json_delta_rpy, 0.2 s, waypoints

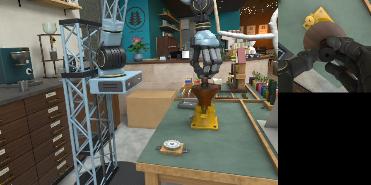R 563 -190 225, 3 -4 -100, 68 -73 5, 27, tips 0 -22 175, 30 12 174, 0 29 179, -30 12 174. Camera 544 -1109 349, -28 94 -21, 96 27 -6

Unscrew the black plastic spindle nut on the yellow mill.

{"arm": {"position": {"x": 0.5, "y": -0.7, "z": 0.9}, "rotation": {"roll": 0.2, "pitch": 0.0, "yaw": 37.4}, "grip": 0.08, "thumb": {"thumb_x": 0.0, "thumb_y": 10.9, "thumb_z": -3.9}, "index": {"index_x": 0.0, "index_y": 2.7, "index_z": 1.2}, "middle": {"middle_x": 0.0, "middle_y": -17.0, "middle_z": -4.9}, "ring": {"ring_x": 0.0, "ring_y": 3.5, "ring_z": 1.2}}}
